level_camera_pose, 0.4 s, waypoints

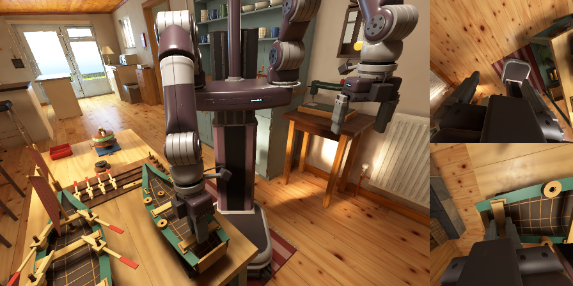R -62 406 318, 5 99 -11, -61 12 79, 21. L 350 210 453, 0 100 0, -100 0 4, 94. Base. Camera 519, -3 46 89, 100 6 0
R484602330505599489439512579021 L588552363500600500400500504094 B500500500

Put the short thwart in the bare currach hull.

R484602331505600492439509579015
